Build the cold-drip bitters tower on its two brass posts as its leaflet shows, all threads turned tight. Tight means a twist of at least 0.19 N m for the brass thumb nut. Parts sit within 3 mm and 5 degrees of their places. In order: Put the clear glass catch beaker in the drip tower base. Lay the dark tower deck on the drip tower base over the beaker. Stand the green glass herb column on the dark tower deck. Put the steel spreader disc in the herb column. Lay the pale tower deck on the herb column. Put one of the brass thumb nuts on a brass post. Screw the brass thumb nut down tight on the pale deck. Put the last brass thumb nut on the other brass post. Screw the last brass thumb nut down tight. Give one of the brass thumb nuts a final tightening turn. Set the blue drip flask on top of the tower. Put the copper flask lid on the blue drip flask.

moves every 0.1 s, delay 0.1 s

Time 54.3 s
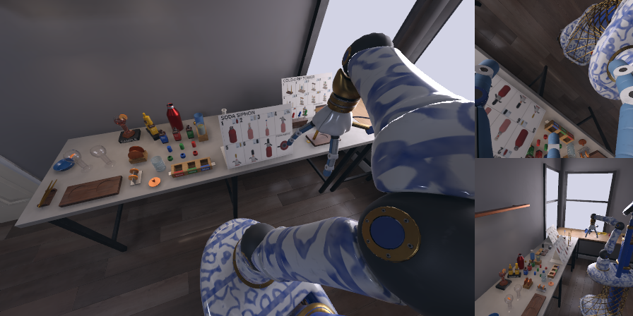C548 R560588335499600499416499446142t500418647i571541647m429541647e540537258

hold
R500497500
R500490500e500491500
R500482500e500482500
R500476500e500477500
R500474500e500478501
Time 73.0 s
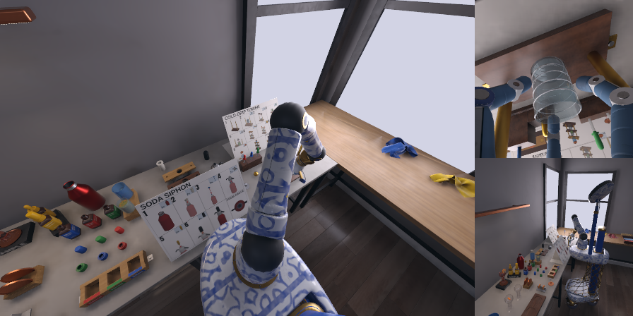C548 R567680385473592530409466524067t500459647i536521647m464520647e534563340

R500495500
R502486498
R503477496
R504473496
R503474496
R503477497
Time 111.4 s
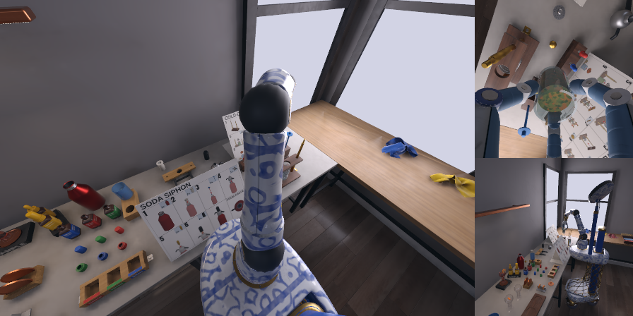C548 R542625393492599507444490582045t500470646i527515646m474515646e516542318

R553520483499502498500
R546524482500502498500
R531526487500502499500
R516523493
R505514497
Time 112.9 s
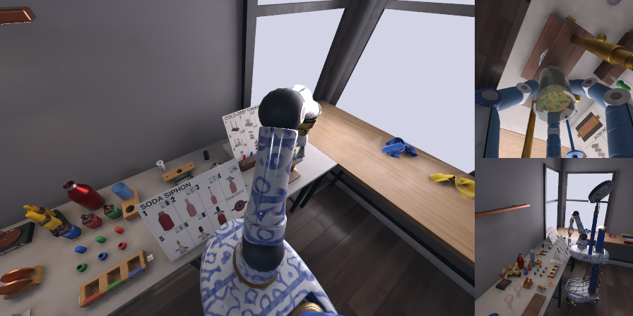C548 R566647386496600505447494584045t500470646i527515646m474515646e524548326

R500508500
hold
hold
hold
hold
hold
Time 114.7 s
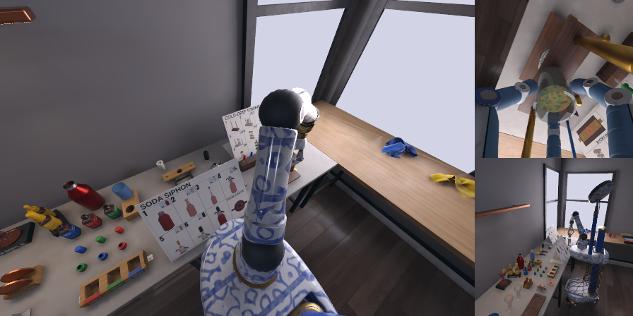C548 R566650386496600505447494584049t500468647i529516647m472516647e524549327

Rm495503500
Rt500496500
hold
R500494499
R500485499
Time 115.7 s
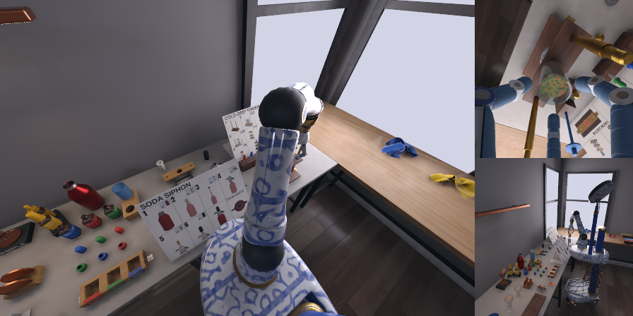C548 R566641386496600505447493584062t500461647i534519647m466519647e523546323

hold
hold
hold
R496491502500497500500t500506500i495497500m505497500
R489483505500493500500t500511500i491495500m509495500
R476484510499484499500t500503499i496497499m504498499
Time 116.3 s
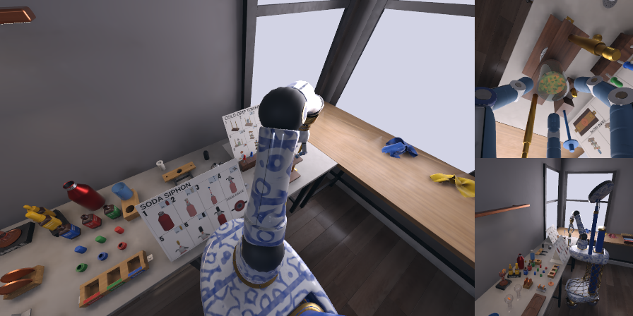C548 R564637386496600505443493582052t500466647i530517647m470517647e523545322

R464492515499476499500t500501500i499499500m501500500
R454502517499468499500t500503500i497498500m503498500
R450510513500465499500t500505499i495498499m505497499e485501502
R450519504502463499500t500501500i498499500m501499500e485498497
R451526494503463499500t500501500i499499500m501499500
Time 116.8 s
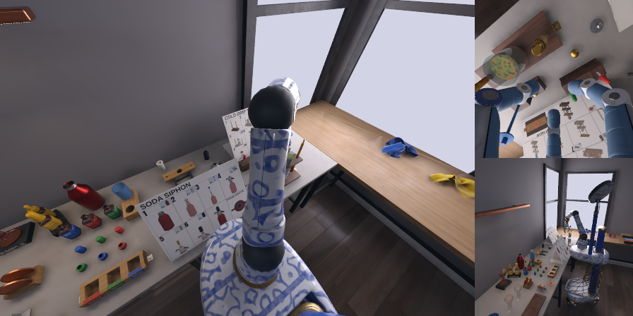C548 R544638392496600502411496545041t500471646i525514646m475514646e518545322

R455533485505463499500t500504500i495497499m504498499
R459537480505463499500t500500501i499500500m501500500
R465538478504463498500t500503499i495497499m505497499
R473537479502464498500t500499500i502501501m499501501
R481536480499463499500
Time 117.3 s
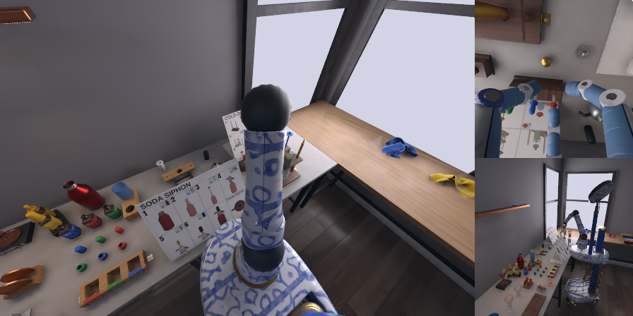C548 R522658383496600507404498473035t500473646i521512646m478513646e514543318

R487536482496463500500
R490538483495466500500
R491540484495471501500
R492534488497481501500
R493526492499491501500
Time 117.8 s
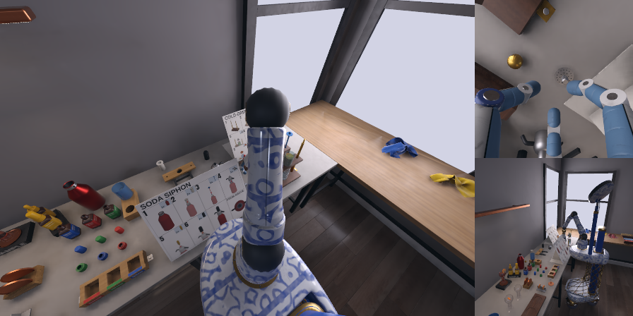C548 R516677374494600497432494427039t500472646i524514647m476514647e516549328

R496513496
R498504499500500500500
R500500500
hold
R500501499t500502500i497499500m502498500
R498508497t500504500i495498500m504497500
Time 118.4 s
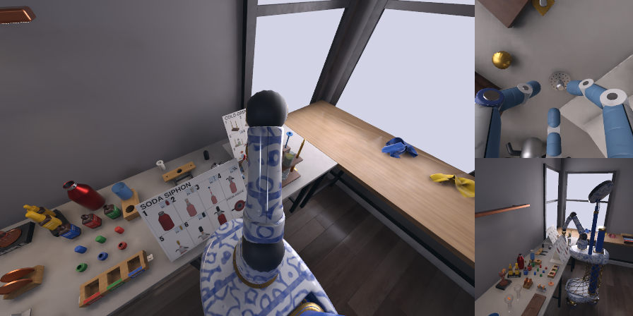C548 R515681373494600497433493426040t500472646i524514647m476514647e516551330

R495517495i495497500m504497500
R493521495t500504500i495497500m504498500
R493520495t500504501i495497500m505498500
R494515496t500504501i495497500m505498500
R496511497t500505500i495497500m505497500
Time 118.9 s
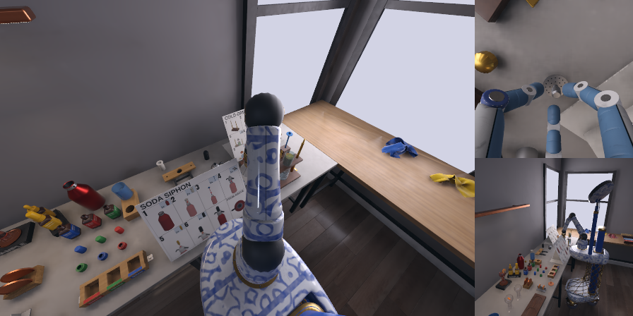C548 R513688371494600496433493426027t500478646i517510647m481511647e516555334

Rt500506500i495497500m504497500
Rt500506500i495497500m504497500
R500500500t500505500i495497500m505497500
Rt500506500i495497500m505497500
Rt500501499i499499499m503498499
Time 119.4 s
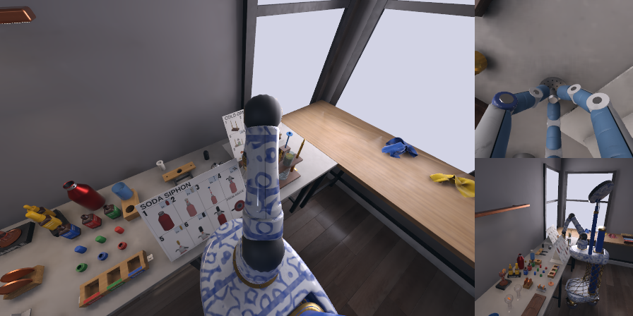C548 R512691370494600497433494426011t500486647i511506648m488507647e515556336

Rt500504497i494496496m505497497
Rt500507496i490494494m509495495
Rm508496496
Ri491495495m507496496
hold
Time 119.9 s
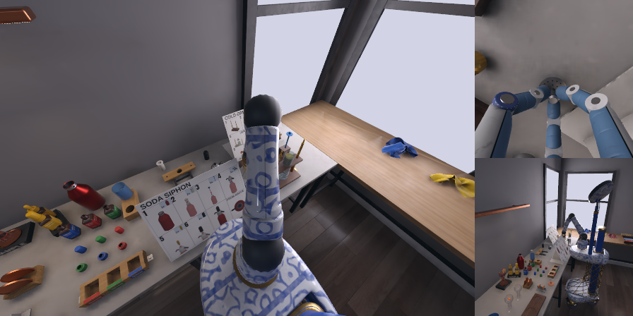C548 R512691370494600497433494426009t500487647i510506647m489506647e515556336

R500499500
R500493500
R501485501e496491491
R504473502500504500500
R508463505500510499500
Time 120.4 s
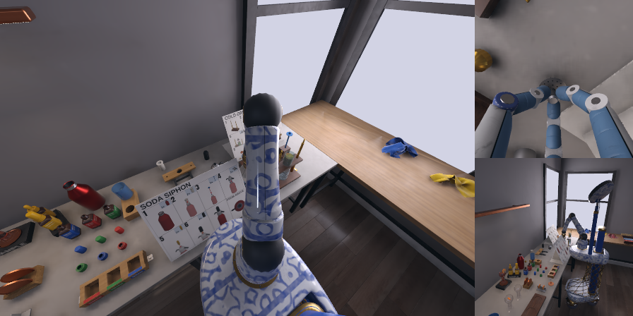C548 R512687371494600497433494426009t500487647i510506647m489506647e515555334

R514453510500518499500
R519447514500523498500t500507497i491494495m509495495
R522446516501526498500t500508496i489493494m510495494
R525447517501527498500t500509496i488493493m511494494
R528449518500525499500
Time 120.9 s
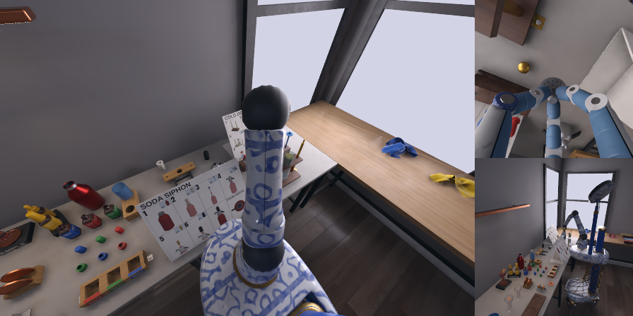C548 R521662377496600500411496456009t500487647i510506647m489506646e514544320

R531451520499521499500
R535454523499515499500
R538459523498509498500
R544463522498505499500
R547468518498502500500
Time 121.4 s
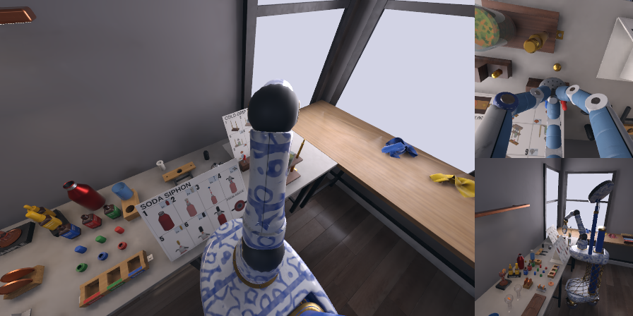C548 R541636389498600499401498483009t500487647i510506647m489506646e519543318

R548477508499503500500
R548486497501506501500e514505506
R542499488502508502500
R534509485502508502500
R523517489502505501500t500507497i490493494m509495495
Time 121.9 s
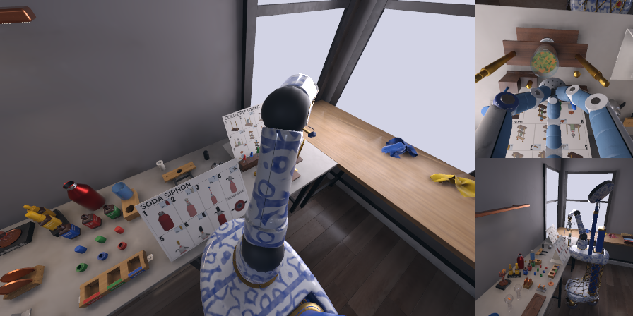C548 R561631388495600500400495492009t500487647i510506647m489506646e525545321

R511519494501502500500t500506497i492494495m508496496
R503513498
hold
hold
hold
hold
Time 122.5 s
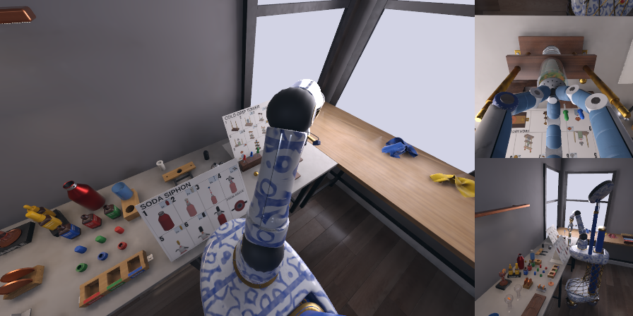C548 R566637386495600501400495496009t500486647i510506647m489506646e527546321

R500507500
R500514500499500501500
R500515500
R500511500
hold
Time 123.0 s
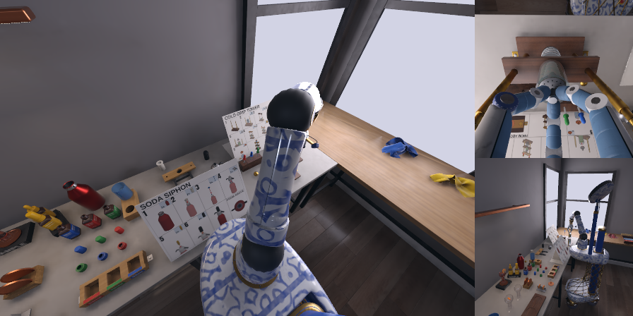C548 R565642386494600500400494496009t500486647i510506647m489506646e528547323

R500502499
hold
hold
Rt500505498i494496497m505497497
Rt500502499i498499499m502499499
Rt500499500i501500500m499500500
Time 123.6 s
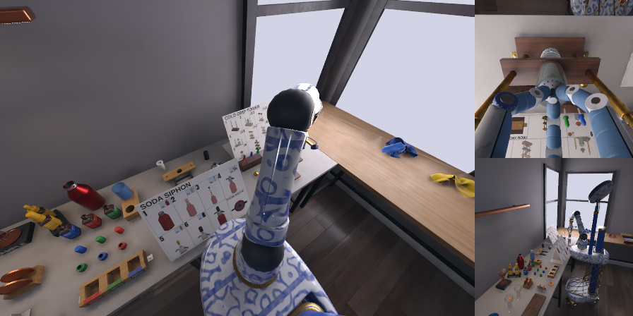C548 R565643386494600500400494496009t500486647i510506647m489506647e528547324

Rt500499500i501500500m499501500
Rt500498500i501501500m499501500
Rt500498500i502501500m498501500
hold
Ri503502500
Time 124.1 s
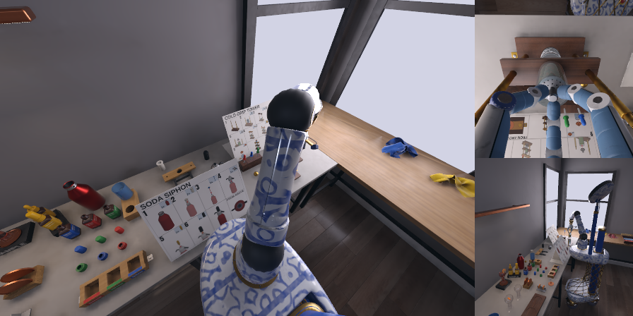C548 R565643386494600500400494496015t500483647i513507647m486508647e528547324

hold
Rt500501500
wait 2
R500495500i499500500
R501490500
R501485500i499500500
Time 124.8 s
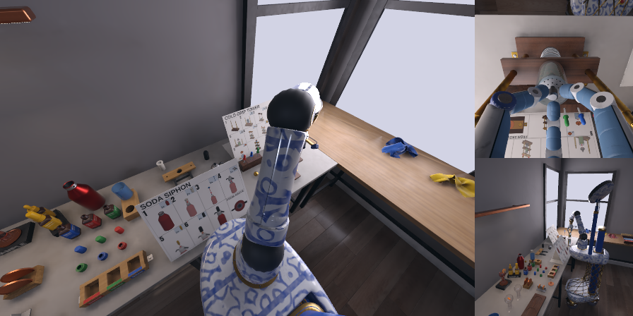C548 R565641386494600500400494496017t500484647i515509647m486508647e528547323

R501483500i500500499
R500488500
R500495500
hold
R500500500
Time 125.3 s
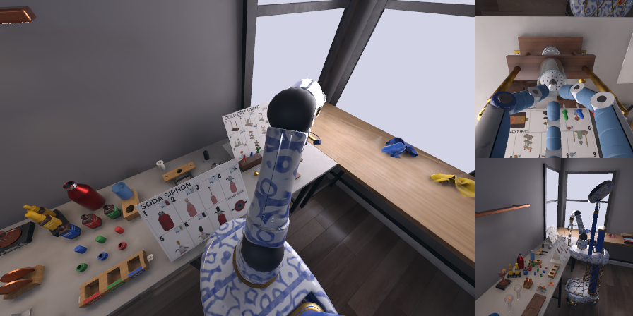C548 R566636386494600500400494496017t500484647i514509646m486508647e528546322

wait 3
R499500499
hold
R500500500
hold
hold
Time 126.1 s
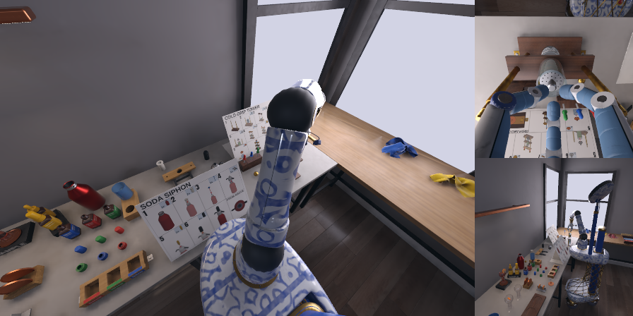C548 R566636386494600500400494496017t500484647i514509646m486508647e528546321

R496489502t500495500i504502501m496503500
R491479505t500489500i509505501m491506500
R480476513t500485500i513507500m487508500
R468481519501499501500t500483500i515509500m484509500
R455492519501499500500t500483500i516509500m484509500
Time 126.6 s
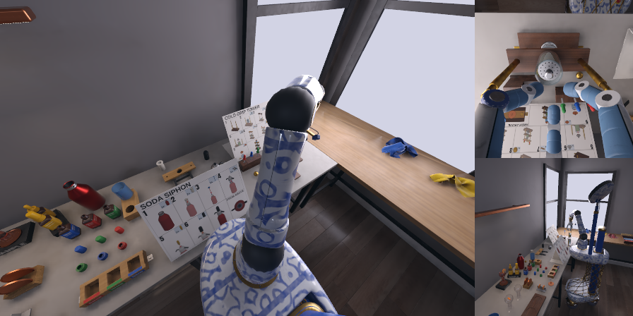C548 R562630388494600500400494496035t500474647i522513647m478513647e526545321

R446502515t500482500i517509500m483509500
R440509510501500499500t500482499i517509499m484509499
R438513507t500482499i516509499m484510499
R437515504500500499500i512507500m488507500
R437516502500501498500
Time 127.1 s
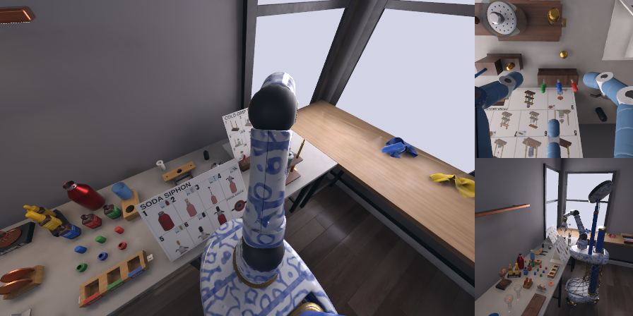C548 R531632395495600502400495495096t500443646i548528647m452528646e514543319

R438518501t500498500
R439518500501500499500
R439519500500500499500e474506504
R439519500500500499500e472508506
R438520500
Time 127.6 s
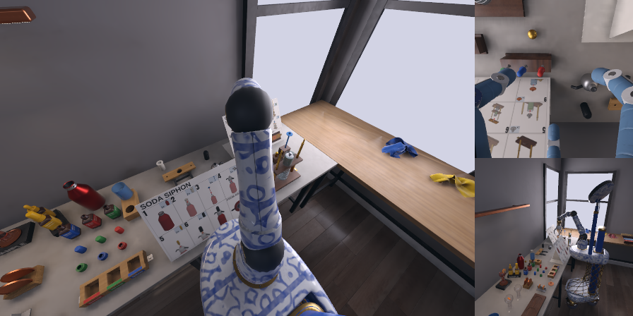C548 R502640396498600502400499496106t500439646i553530647m447530647e504545320

R440521500
R440521500500500500500
R439522500
R440523499500499500500
R441524499
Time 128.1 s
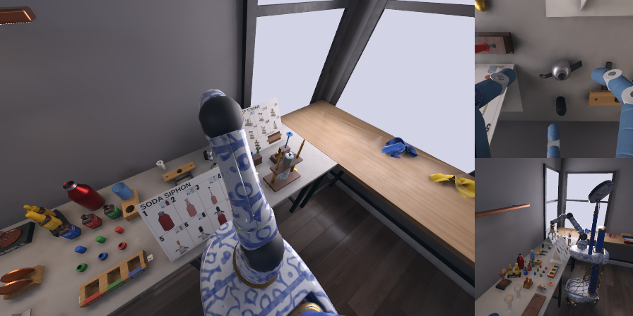C548 R471651395500600501400500496106t500439646i553530647m447530647e490552324

R441524499500499500500
R442524499500499501500
R443526498500498501500
R443528498
R447530499500499501500
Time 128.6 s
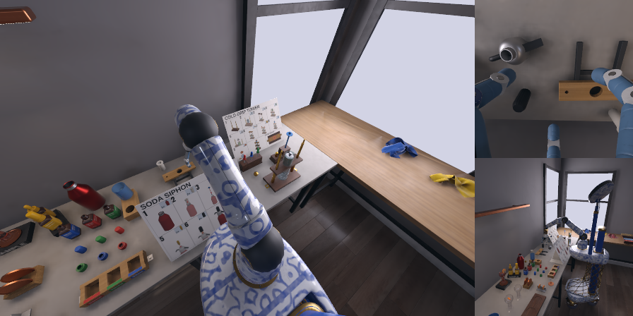C548 R437666394501600500400501493106t500439646i553530647m447530647e471570330

R454530499500499501500
R469529500
R483524500
R495514501
hold
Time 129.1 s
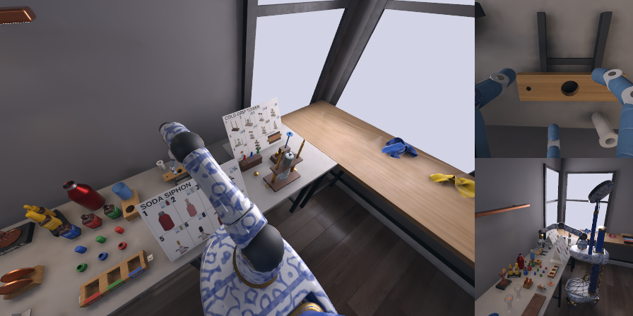C548 R420679394501600500400501492106t500439646i553530647m447530647e464583333

hold
hold
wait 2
R501499500
hold
hold
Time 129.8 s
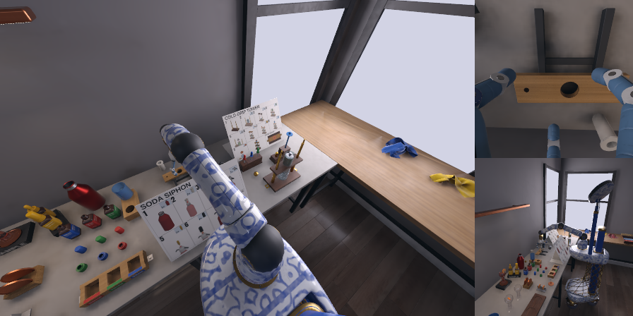C548 R420680394500600500400500492106t500439646i553530647m447530647e463584333

hold
R499509501t500507500i497498499m504498499
R499519501e493514502
R499524501500499500500i496498500m504498500
R498521500t500501500i495498500m505497500
R500517500i495498500m505497500
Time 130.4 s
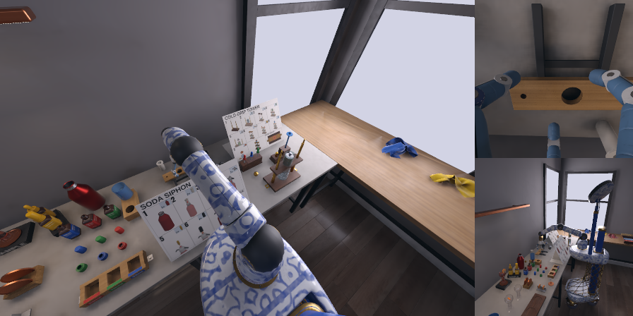C548 R420687394500600500400500491096t500446646i549528646m451528646e461589334

R500511500t500501500i496498500m505497500
R500506500t500502500i496497500m505497500
Rt500503500i496497500m505497500
Rt500504500i496497500m504497500
Rt500505500i496498500m504497500
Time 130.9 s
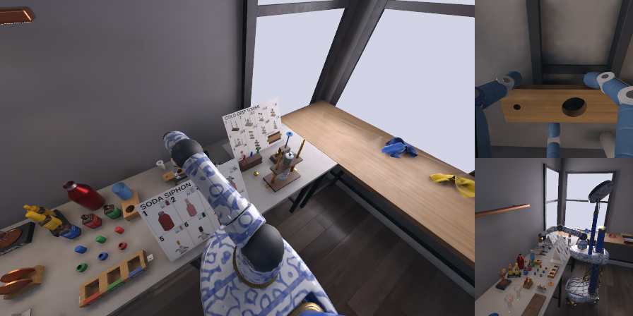C548 R420692394500600500400500491083t500448646i543524646m459524646e461591335

Rt500505500i495498500m504498500
Rt500505500i496498500m501500500
Rt500505500i500501500
Rt500505500i501501500
Rt500505500m501500500
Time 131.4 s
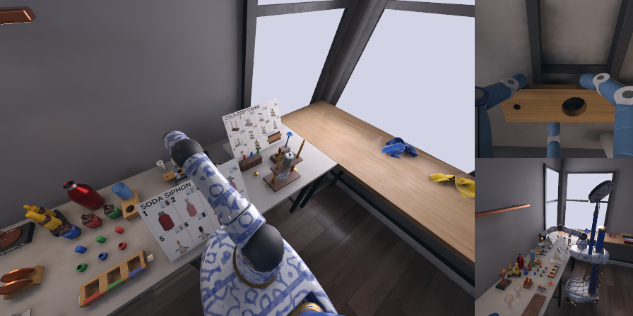C548 R420692394500600500400500491077t500454647i540523647m459524646e461591335

Rt500501500i499500500m500499500
Rt500503499i494497499m505496499
Rt500506499i490494499m510493499
Rt500509499i488493498m514492498
Ri491496499
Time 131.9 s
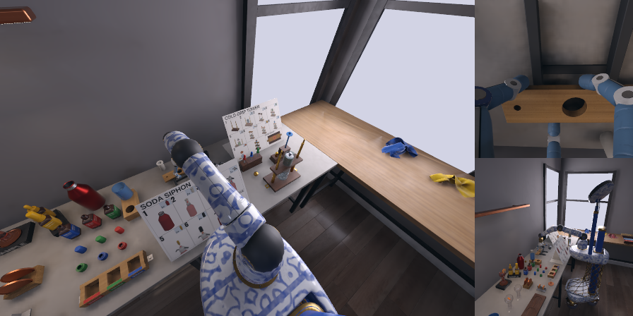C548 R420692394500600500400500491071t500458646i537519646m460523646e461591335

Rt500509498i490499498m516490497
R500498500i491501499m514490498
R500492500m513490498
R502484500t500506499i491502499
R509471501499501500500
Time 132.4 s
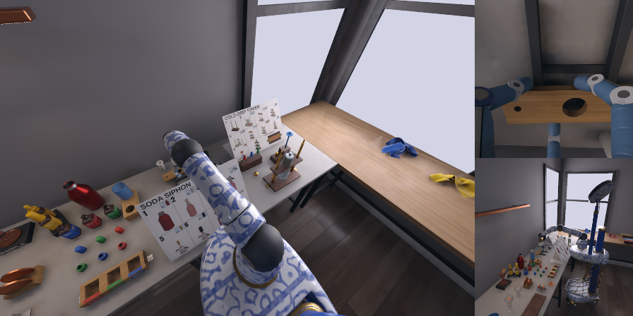C548 R420690394500600500400500491067t500461646i534518646m459524647e462589334

R519461502499503499500
R532456503499505499500
R544456504498506499500
R552459503498506498500i491502499m515490497
R557462502498506498500
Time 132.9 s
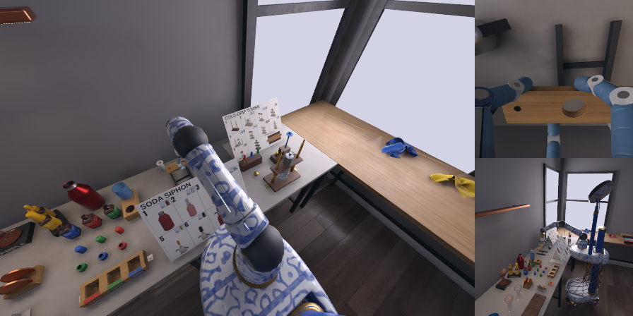C548 R435670396501600499400501499067t500461646i534519646m459524647e472571332

R558466500498505499500t500506499i492496498m516491497
R560468500499504499500
R560470499499503499500
R561471498499502500500
R562472498499502500500i492501499m515490497
